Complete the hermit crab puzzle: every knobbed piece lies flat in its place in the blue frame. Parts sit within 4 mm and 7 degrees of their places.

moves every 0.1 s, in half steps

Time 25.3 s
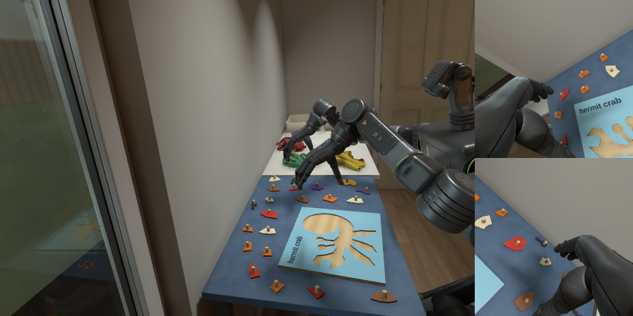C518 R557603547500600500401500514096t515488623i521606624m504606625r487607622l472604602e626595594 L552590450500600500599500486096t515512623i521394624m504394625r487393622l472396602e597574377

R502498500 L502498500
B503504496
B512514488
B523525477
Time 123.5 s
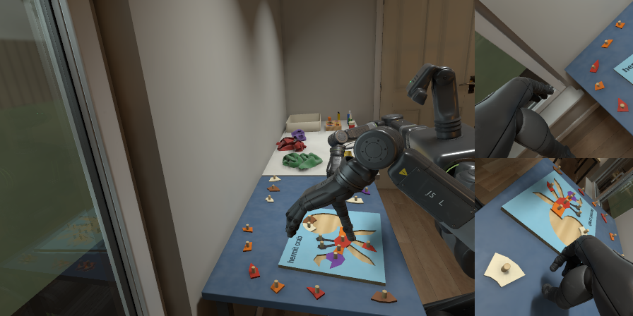C518 R601643552498600499465498406012t515528624i515566625m507544574r490540566l479539559e681590596 L535590385500600500589500455096t515512623i521394624m504394625r487393622l472396602e604586332

R556506611
R556506613502500498500
R556506613
R556506609e538498487
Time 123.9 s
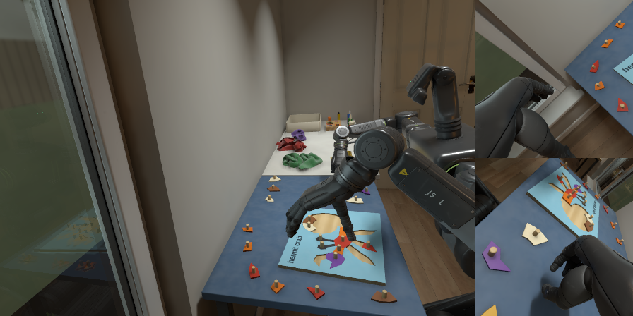C518 R613645576499600499465499406012t515528624i515566625m507544574r490540566l479539559e694588593 L535590385500600500589500455096t515512623i521394624m504394625r487393622l472396602e604586332

R548506597e526504491
R540506581
R527506557
R517510536502500498500
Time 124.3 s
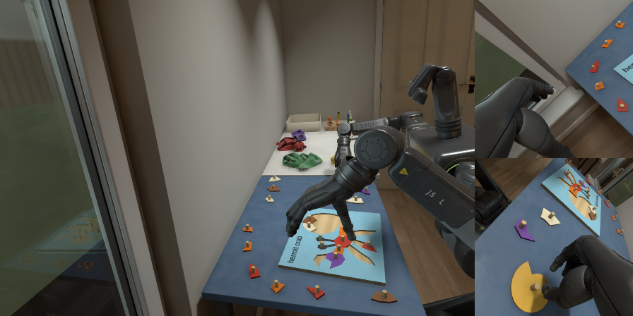C518 R622646593499600499465499406012t515528624i515566625m507544574r490540566l479539559e698588591 L536590386500600500589500455096t515512623i521394624m504394625r487393622l472396602e605586332

R508514518
R504518508
R500512502
hold
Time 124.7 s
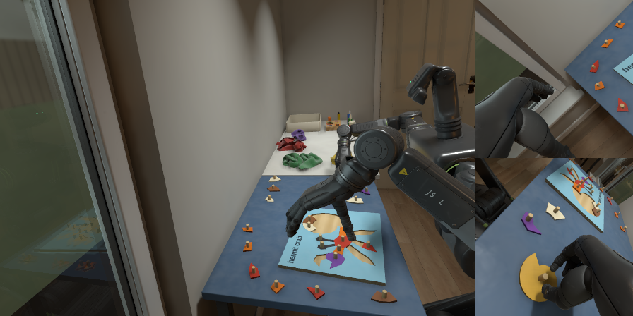C518 R624649596499600500465499406012t515528624i515566625m507544574r490540566l479539559e698588591 L536590386500600500589500455096t515512623i521394624m504394625r487393622l472396602e605586332

hold
hold
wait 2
R496498498
hold
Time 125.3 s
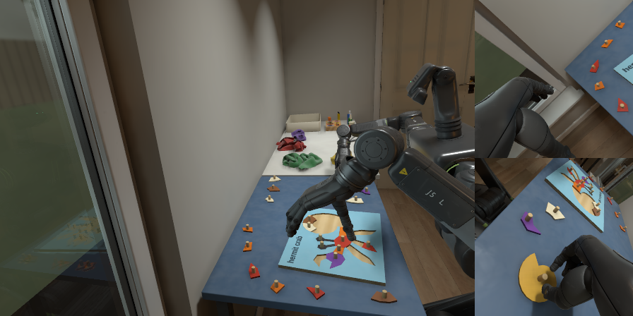C518 R623649596499600500465500406012t515528624i515566625m507544574r490540566l479539559e697588591 L536590386500600500589500455096t515512623i521394624m504394625r487393622l472396602e605586332

hold
hold
R502498498
R502498496
R502498494
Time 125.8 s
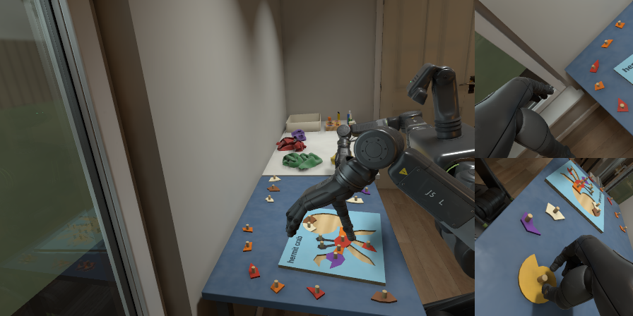C518 R623649595499600500465500406012t515528624i515566625m507544574r490540566l479539559e698588591 L536590386500600500589500455096t515512623i521394624m504394625r487393622l472396602e605586332

R502498496
R502506498502500498500
R502516498
R500522498500500500500
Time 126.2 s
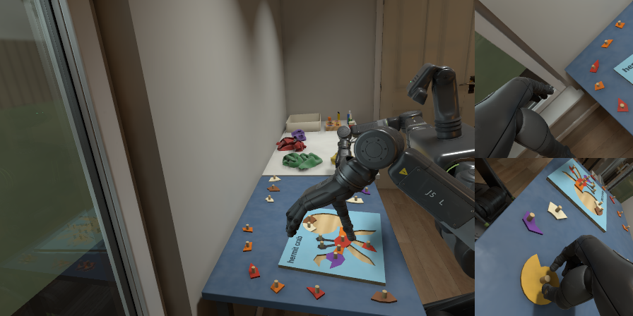C518 R624652595500600501465501406012t515528624i515566625m507544574r490540566l479539559e698588591 L536590385500600500589500455096t515512623i521394624m504394625r487393622l472396602e605586332

R500524500t500502500i500497500
R500518500t500504500i500495500
R500510500
Rt500504500i501495500
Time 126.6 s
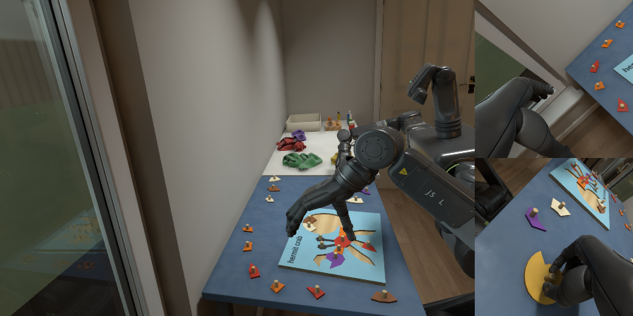C518 R624655595500600500465500406006t515532624i515562625m507544574r490540566l479539559e697588591 L536590386500600500589500455096t515512623i521394624m504394625r487393622l472396602e605586332

Rt500503500i501495500
Rt500503500i501495500
Rt500504500i501495500
R500496500t500502499i500497499
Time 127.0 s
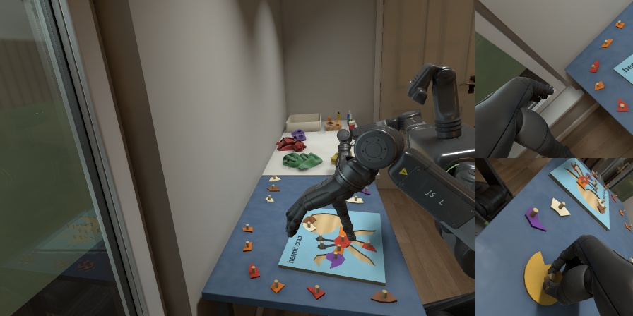C518 R624655595500600500465500406002t515534625i516558626m507544574r490540566l479539559e697588591 L536590385500600500589500455096t515512623i521394624m504394625r487393622l472396602e605586332

R500486500t501507498i501492497m500500498r500501499l500501499
R498472498t501513496i502487495m500500497r500500497l501500497
R494460490500498500500t501514495i502487495m500500497l501501497
R486454478500496500500t501514495i502487495m500500497r500500497
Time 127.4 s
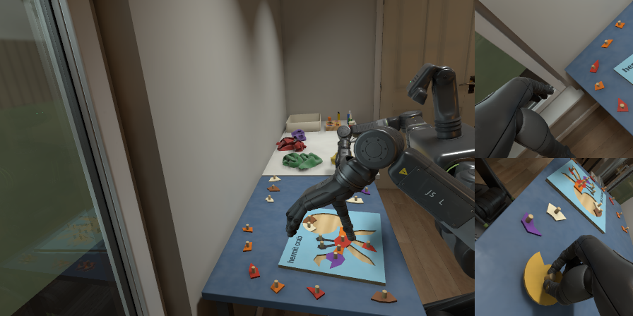C518 R623649593500600500466500406000t515535624i516556625m507544571r490540563l479539556e698588591 L536590386500600500589500455096t515512623i521394624m504394625r487393622l472396602e605586332

R473456457498490498500i502486495m500500497r500500497l500500498
R461464435496486496500m500500497r500500497l500500498
R450476417496482496500m500500497r500500497l500500498
R444486407496478498500
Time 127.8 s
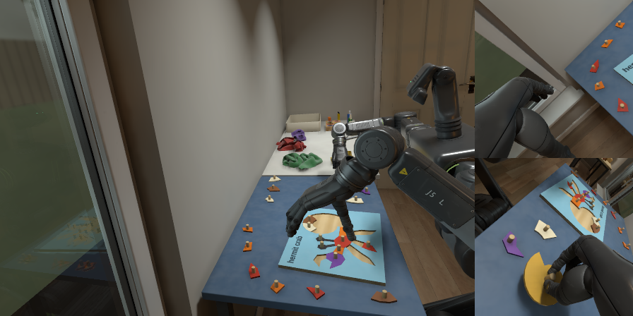C518 R614642579502600498477499403000t515535624i516556625m507544567r490540559l479540554e692589593 L536590385500600500589500455096t515512623i521394624m504394625r487393622l472396602e605586332

R440492401496478496500m500500497r500501498l500501498
R440492401496478496500
R440494401496478496500m500500497r499501498l500501498
R442494403496478498500e400506508
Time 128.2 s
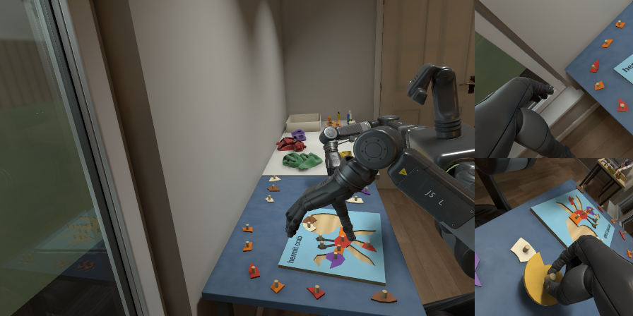C518 R601641558506600497493497400000t515535624i516556625m507544564r490541557l478541552e674591597 L535590385500600500589500455096t515512623i521394624m504394625r487393622l472396602e604586332

R442496401496478496500e392502502
R442498403496478496500m500501499r500502499l500501499e388504494
R442502403496478496500e382508484
R442502401496478498500e381508474
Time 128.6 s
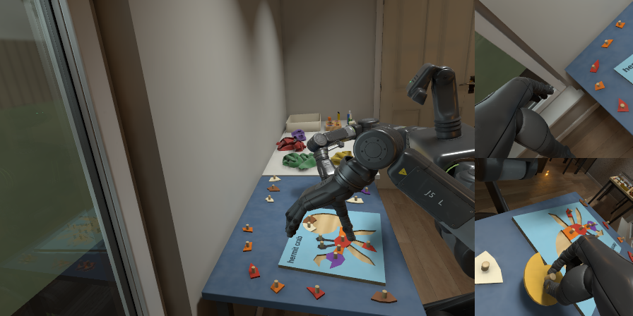C518 R588641536510599496510495401001t515535624i516556625m507545563r490543556l478542551e650592596 L535590385500600500589500455096t515512623i521394624m504394625r487393622l472396602e604586332

R442502403498478496500e381508464
R442504403498478496500e381510452
R442506401498478496500e385510442
R444506403498478498500e391510434
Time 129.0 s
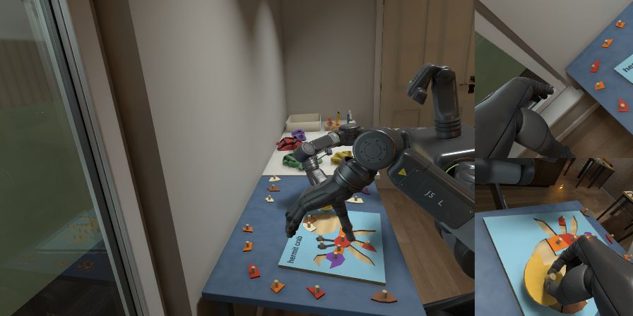C518 R576643515514599497526493404001t515535624i516556625m507545563r490543556l478542551e624594586 L535590385500600500589500455096t515512623i521394624m504394625r487393622l472396602e605586332

R452506413498480498500e407508432
R459506429498484498500e427508438
R473506451498490498500e451506453
R485510470498494498500
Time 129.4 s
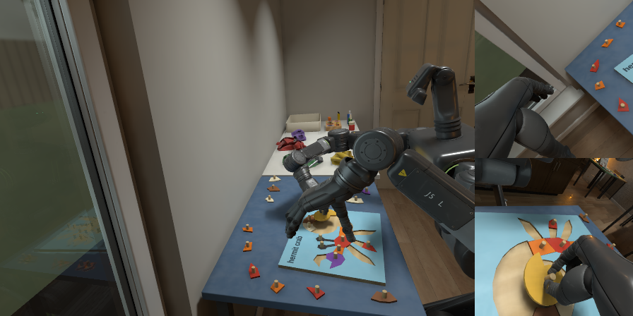C518 R567645502517598497536491407001t515535624i516556625m507545563r490543556l478542551e607596573 L535590385500600500589500455096t515512623i521394624m504394625r487393622l472396602e605586332

R492522486
R498534496500498502500
R500524500
hold
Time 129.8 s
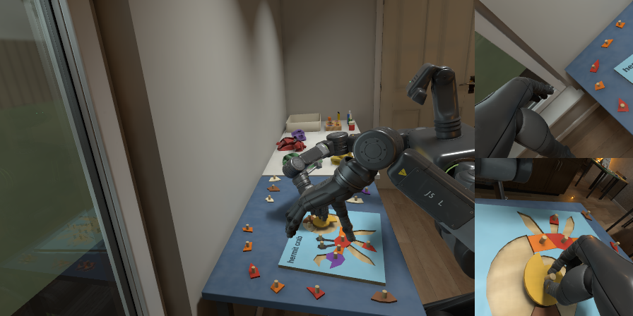C518 R566650500517598497537491408001t515535624i516556625m507545563r490543556l478542551e605599571 L535590385500600500589500455096t515512623i521394624m504394625r487393622l472396602e605586332

hold
hold
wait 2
R504498504
hold
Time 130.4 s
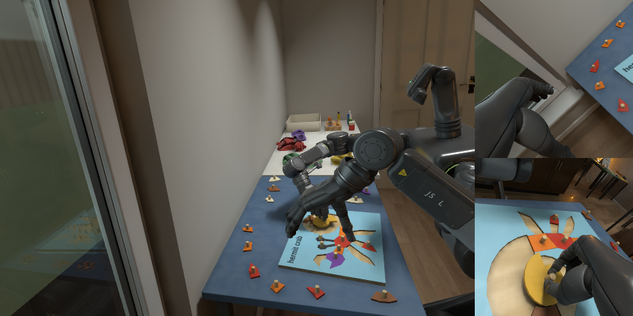C518 R567650501517599497537491408001t515535624i516556625m507545563r490543556l478542551e605599571 L535590385500600500589500455096t515512623i521394624m504394625r487393622l472396602e605586332

R504498502
hold
hold
R502500502494506496500
R500504502490510492500
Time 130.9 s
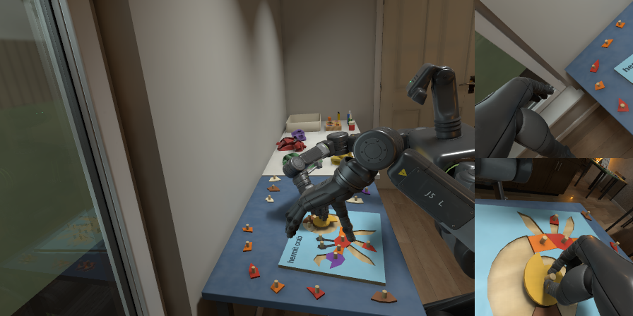C518 R567650500518598496535489407001t515535624i516556625m507545563r490543556l478542551e606599571 L535590385500600500589500455096t515512623i521394624m504394625r487393622l472396602e605586332

R500506502492506492500
R502506502t503513496
R500504502
R498502502500500502500
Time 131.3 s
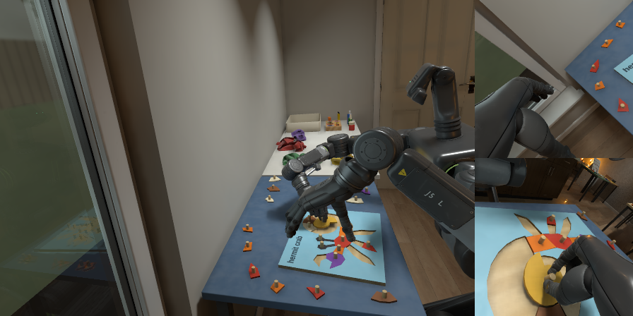C518 R567651501521597492532485407001t516535624i516556625m507545563r490543556l478542551e606602571 L535590385500600500589500455096t515512623i521394624m504394625r487393622l472396602e605586332

R502502500502500510500
R508506500504500520500
R512508500505500524500
R512508498506500522500e516488518
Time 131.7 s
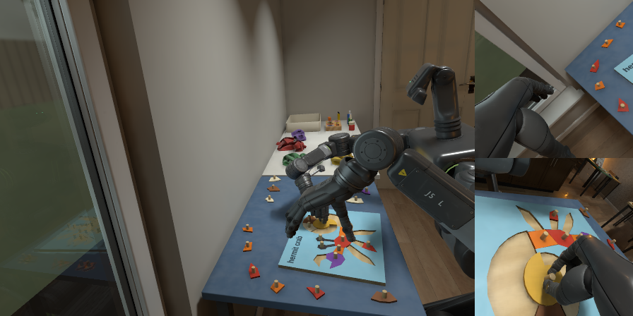C518 R567653500510599494534491406001t516535624i516556625m507545563r490543556l478542551e609601574 L535590385500600500589500455096t515512623i521394624m504394625r487393622l472396602e605586332

R506504498502500514500
hold
R502500502
hold
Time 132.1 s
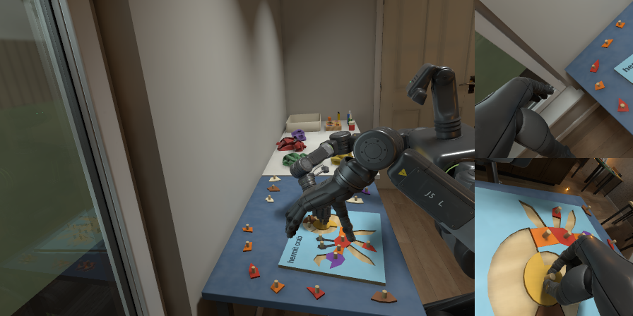C518 R567654500504600495534494406002t516534624i516557626m507545563r490543556l478542551e610600575 L535590385500600500589500455096t515512623i521394624m504394625r487393622l472396602e605586332

Rt501510497i502490496
Rt500503499i500496499
R502502502t500499500i500501500
Rt500499500i500501500
R502500502t500498500i500502500
R502496502t501497500i500502500
R502492500t500493500i499507499m500500502r500499501l500499501
R502484500t500493501i499507500r500497503
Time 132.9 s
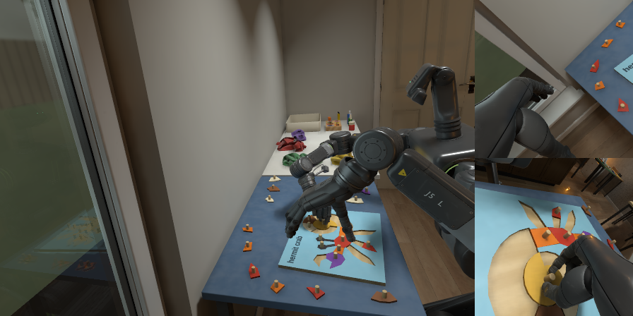C518 R567653500504600495534494406010t516529624i516562625m507545564r490542557l478541551e610600576 L535590385500600500589500455096t515512623i521394624m504394625r487393622l472396602e604586332

R502474500t499497500m500499507r500498506l500499504
R502460502m500497506r500499504l501497505
R502450500m499499506r500500503l501499506
R502452500m499500505r500500502
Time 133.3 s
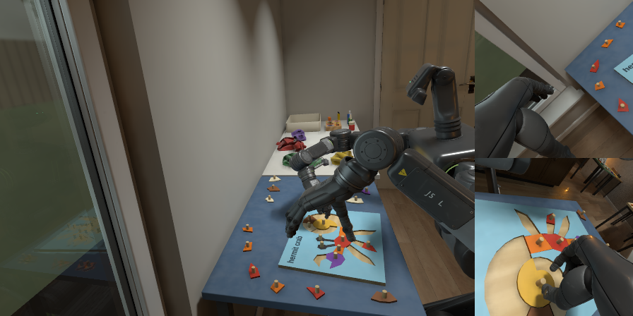C518 R567645500504600495534494406012t515528624i515566626m506543571r490540562l479539557e610597576 L535590385500600500589500455096t515512623i521394624m504394625r487393622l472396602e605586332

R502462500r500500502l500501503e498476500
R502476502r500500502l500500502
Rr500500502
Rr500500502
hold
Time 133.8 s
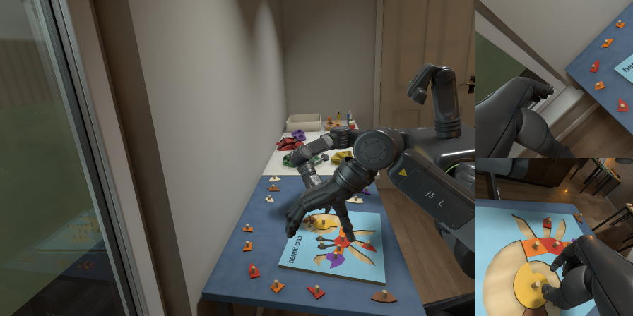C518 R567641500504600495534494406012t515528624i515566626m506543574r490540565l478539560e610594576 L535590385500600500589500455096t515512623i521394624m504394625r487393622l472396602e605586332

Rr500500501 B500499500
B499493500
B497481500
B495467500
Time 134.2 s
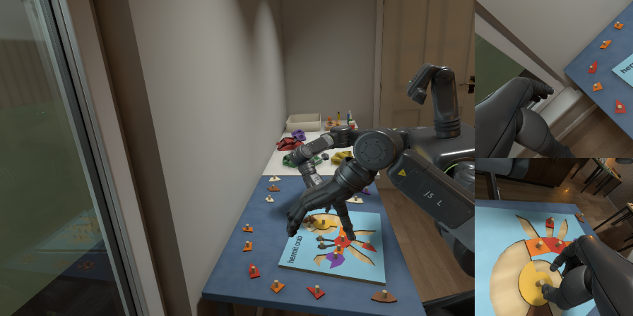C518 R569641504504600496534495406012t515528624i515566626m506543574r490540566l478539560e612594579 L537591389500600500589500455096t515512623i521394624m504394625r487393622l472396602e606586335

B494456500
B492446500
B491440500
B491438500
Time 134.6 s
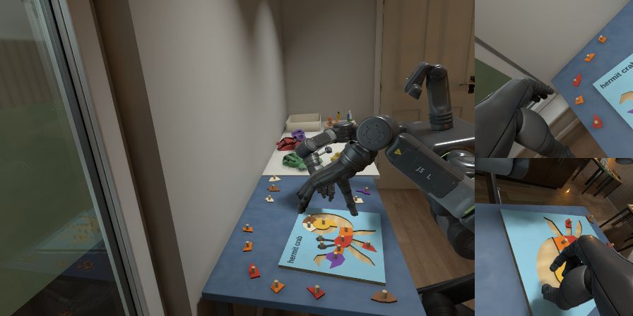C518 R579641527504600495534494406012t515528624i515566626m506543574r490540566l478539560e621594600 L547590412500600500589500455096t515512623i521394624m504394625r487393622l472396602e615586356

B491440500
B492444500
B493452500
B494461500
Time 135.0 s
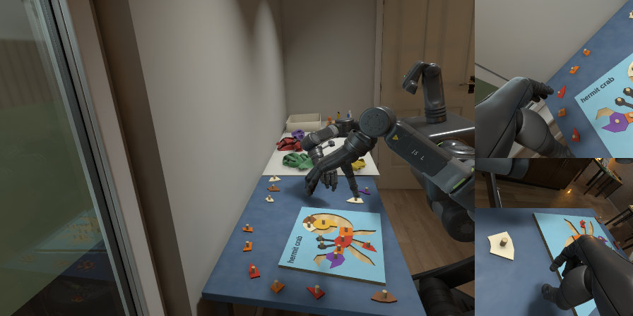C518 R589641548504600495534494406012t515528624i515566626m506543574r490540566l478539560e630594622 L557590433500600500589500455096t515512623i521394624m504394625r487393622l472396602e625586378

B496473500
R502498496502500500500 B498487500
R500498494
hold
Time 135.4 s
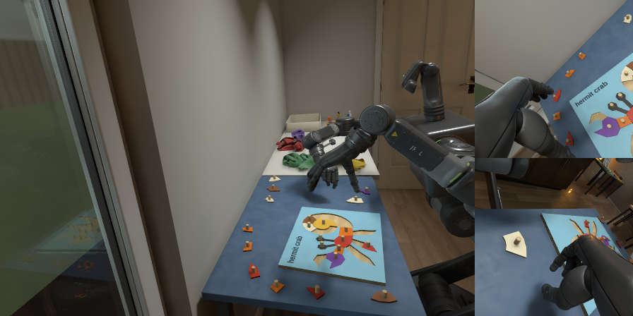C518 R591641552504600496534495406012t515528624i515566626m506543574r490540566l478539560e633593628 L559590438500600500589500455096t515512623i521394624m504394625r487393622l472396602e628586385

hold
hold
hold
hold
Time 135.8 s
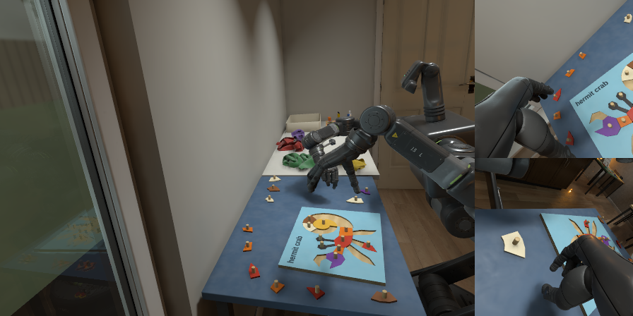C518 R591641552504600496534495406012t515528624i515566626m506543574r490540566l478539560e633593628 L559590437500600500589500455096t515512623i521394624m504394625r487393622l472396602e628586384

hold
hold
R512500498500492500500
R524502495500482502500
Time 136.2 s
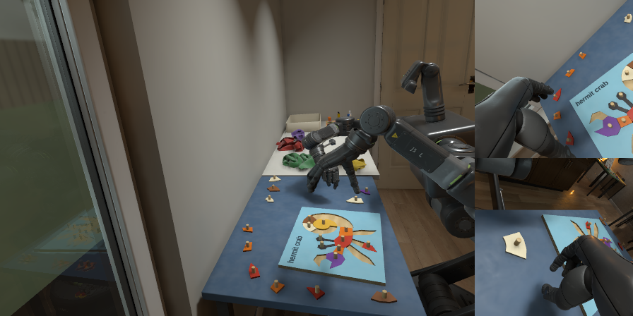C518 R592641552504600496538495408012t515528624i515566626m506543574r490540566l478539560e633594628 L558590437500600500589500455096t515512623i521394624m504394625r487393622l472396602e628586384

R540506489502466502500
R552510485502454504500
R566514479502442504500e480504480
R572516480502438504500e477502476
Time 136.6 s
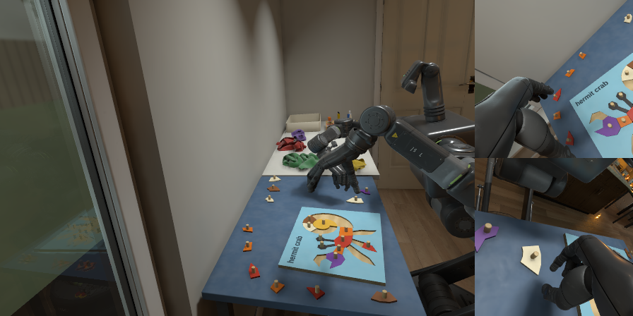C518 R604644548502600499569498427012t515528624i515566626m506543574r490540566l478539560e631595625 L559590437500600500589500455096t515512623i521394624m504394625r487393622l472396602e628586384

R568512479502440504500e477502476
R556506485502452504500
R542504489502466502500
R528508495500478500500
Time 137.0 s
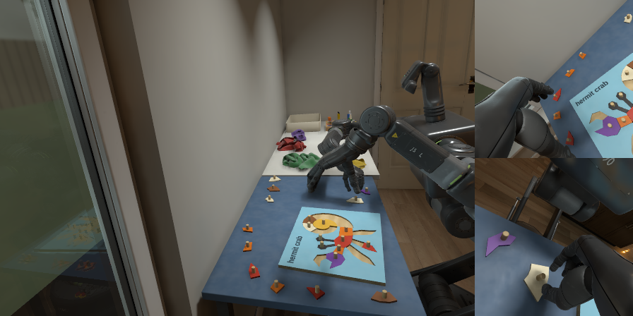C518 R614646545500600500588500453012t515528624i515566626m506543574r490540566l478539560e626595621 L559590437500600500589500455096t515512623i521394624m504394625r487393622l472396602e628586384

R516514496500488500500
R508518500500494500500
R504512500
hold
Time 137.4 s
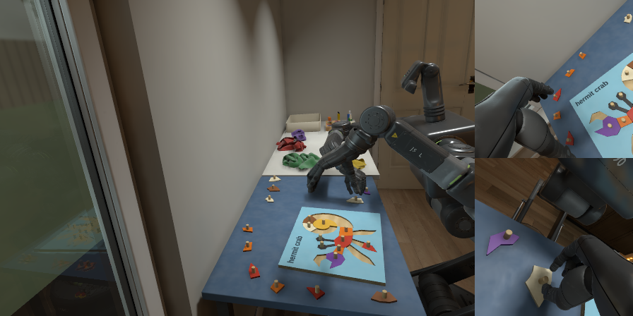C518 R616649544500600500590500457012t515528624i515566626m506543574r490540566l478539560e626597620 L559590437500600500589500455096t515512623i521394624m504394625r487393622l472396602e628586384

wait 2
R502508502
R500518500
R500524500
R502524500t500501501i500496500
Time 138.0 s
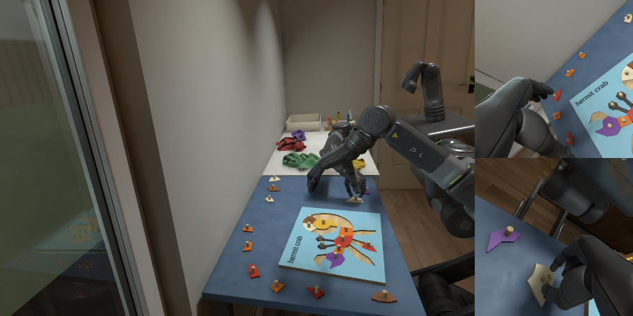C518 R615652544500600500590500457012t515528624i515566626m506543574r490540566l478539560e626599619 L559590437500600500589500455096t515512623i521394624m504394625r487393622l472396602e628586384

R502516502t500503501i501494500
R502508502t500504500i501493499
Rt500505500i501493500
R502500500t500505500i500495500
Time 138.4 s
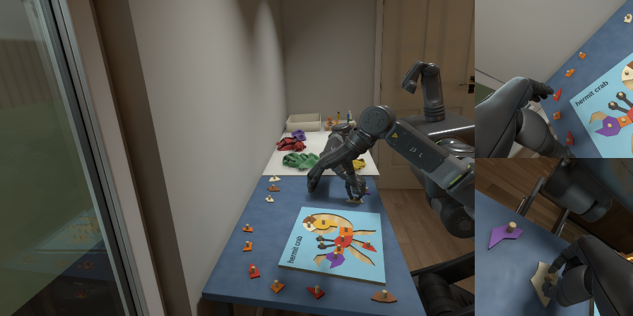C518 R615655544500600500590500457005t515531624i516559626m506543574r490540566l478539560e626601619 L559590437500600500589500455096t515512623i521394624m504394625r487393622l472396602e628586384

Rt500505500i500495500
Rt500501499i500497499
R502496502t500506497i501492497m500500499r500500499l501500499
R502486502t501512496i502488495m500500497r500500497l501500497e498486500
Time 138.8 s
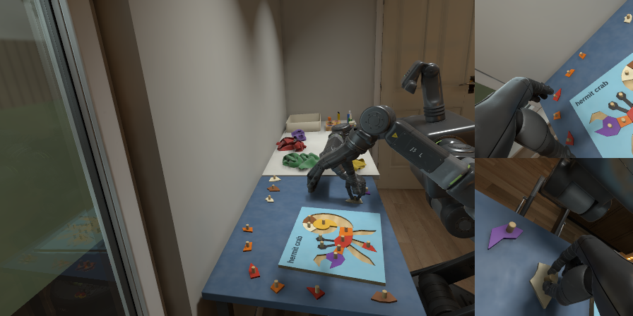C518 R615655544500600500590500457002t515533624i516556625m506543574r490540566l479539559e626601619 L559590437500600500589500455096t515512623i521394624m504394625r487393622l472396602e628586384

R502472500500502500500t501515495i502486495
R498460498500508500500i502487495m500500497r500500497l501500497
R492454496500516502500m500500497r500500497
R480456490498534502500m500500497r500500497l500500498
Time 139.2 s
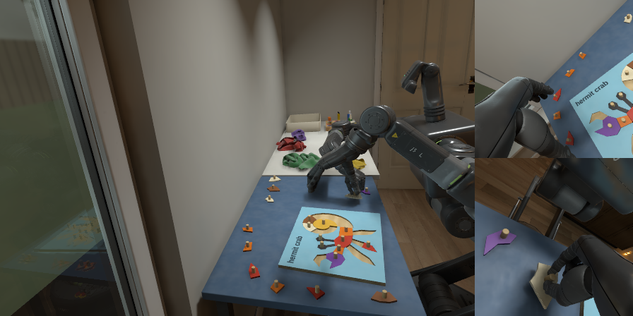C518 R614648544499600500587501451001t515534624i516555625m506544570r490540562l479539556e626597620 L559590437500600500589500455096t515512623i521394624m504394625r487393622l472396602e628586384

R470464481498552502500m500500497r500500497l500500498e512480516
R460476477498568504500e514480518
R457486473500578506500m500500497r500501497l500501498e516484518
R455492471500580506500e514484514
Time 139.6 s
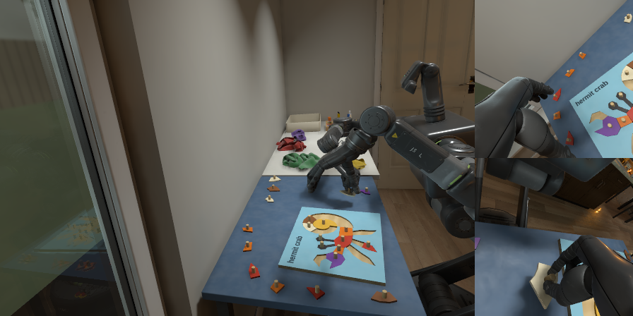C518 R606643539497600501555502417001t515534624i516555625m506544567r490540558l479540553e629593624 L559590437500600500589500455096t515512623i521394624m504394625r487393622l472396602e628586384

R453494471500580506500m500500497l500501498e508478508
R455496471500580506500e502472502
R453496471502580506500m500501498r499501499l500501499
R453496469502582506500
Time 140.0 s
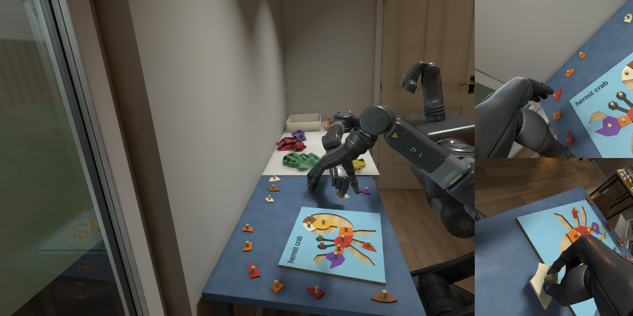C518 R595642533495600505499505400001t515534624i516555625m506544564r490541557l478541552e629587624 L559590437500600500589500455096t515512623i521394624m504394625r487393622l472396602e628586384

R453498469504582506500
R453500469504582506500r500502499
R453500469504580504500
R453502469504580504500
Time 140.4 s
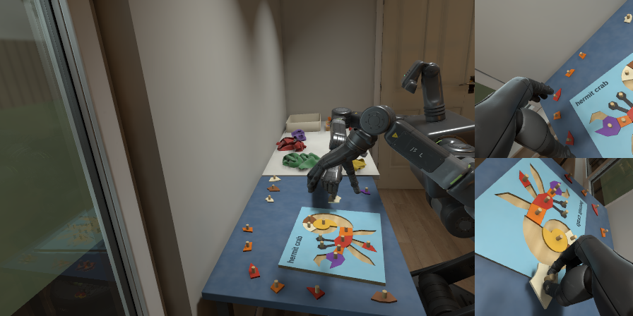C518 R585642526497599510443507418001t515534624i516555625m506545563r490543556l478542551e623580616 L559590437500600500589500455096t515512623i521394624m504394625r487393622l472396602e628586384

R451504469506582504500
R451504469506582502500e452490407
R451504471506580500500e456492401
R457504475506572500500e466496411
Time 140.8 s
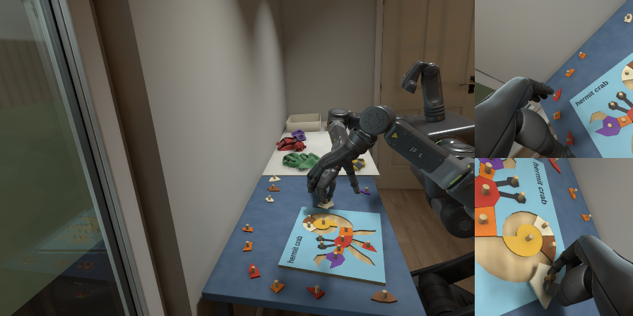C518 R574643520504599514407509464001t515534624i516555625m506545563r490543556l478542551e614578598 L559590437500600500589500455096t515512623i521394624m504394625r487393622l472396602e628586384

R464504479504560500500
R476504486504542502500
R486508492502526502500
R494524498502514500500
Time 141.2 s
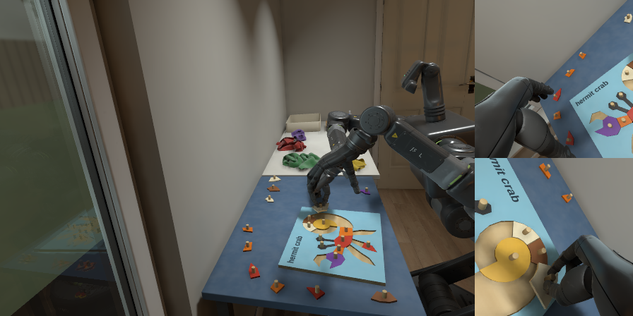C518 R568644516509599514400509497001t515534624i516555625m506545563r490543556l478542551e610579586 L559590437500600500589500455096t515512623i521394624m504394625r487393622l472396602e628586384

R498536500502508500500
R502526500
R502508500
hold
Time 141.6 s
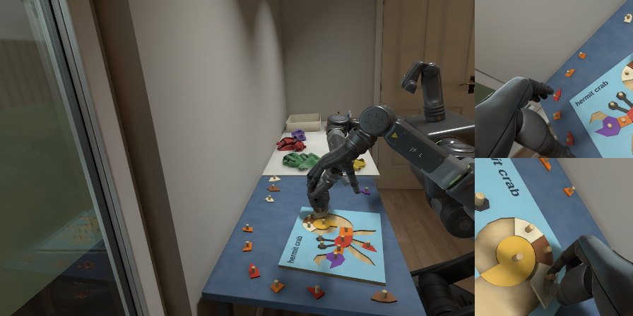C518 R567650516509598515400509501001t515534624i516555625m506545563r490543556l478542551e609582584 L559590437500600500589500455096t515512623i521394624m504394625r487393622l472396602e628586384

L504496502
hold
R502500500500500504500
R502504500500500508500
R504508500
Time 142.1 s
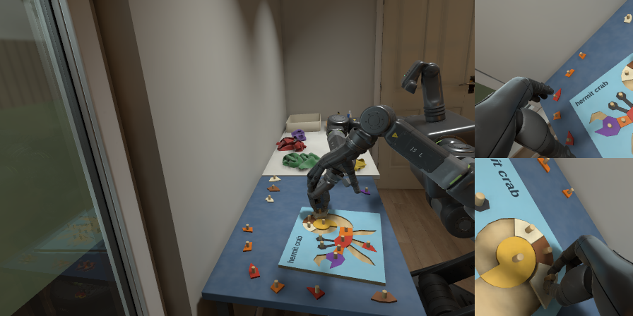C518 R567651516506599515400506501001t515534624i516555625m506545563r490543556l478542551e609582584 L559590437500600500589500455096t515512623i521394624m504394625r487393622l472396602e628586384

R504506500
R500504498
R498502498498500502500
R502502502490500506500
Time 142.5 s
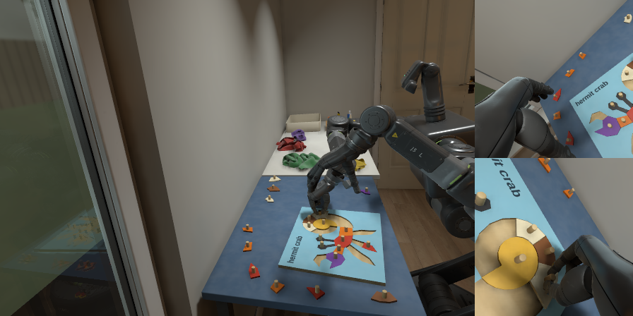C518 R567652515505599514400505501001t515534624i516555625m506545563r490543556l478542551e609584584 L559590437500600500589500455096t515512623i521394624m504394625r487393622l472396602e628586384

R506504506484500510500e505506528
R508506508480500512500
R508506508482500512500
R506504506488500508500
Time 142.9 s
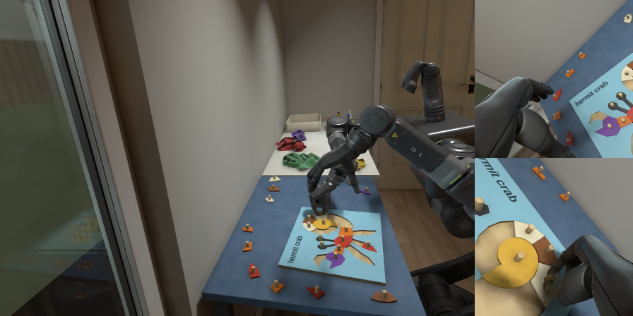C518 R568654516497600501400497501001t515534624i516555625m506545563r490543556l478542551e610586591 L559590438500600500589500455096t515512623i521394624m504394625r487393622l472396602e628586384

hold
hold
hold
Rt502510497i502490496
